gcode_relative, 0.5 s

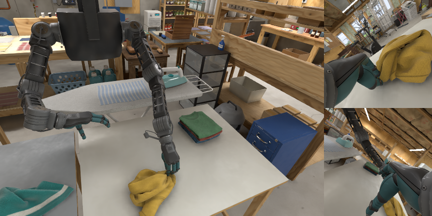R 587 -79 189, -2 46 -89, -3 89 46, 96, tips 15 -12 123, 21 106 124, 4 106 125, -13 107 122. L 789 199 18, 21 0 -98, -98 0 -21, 0, tips 15 -36 125, 21 -51 126, 4 -46 125, -12 -47 122. Base. Camera 1248 -65 740, -75 34 -57, 38 92 5

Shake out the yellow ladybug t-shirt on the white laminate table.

T1 G91 G1 X0.2 Y0.0 Z6.2
T2 G91 G1 X0.7 Y-0.1 Z5.3
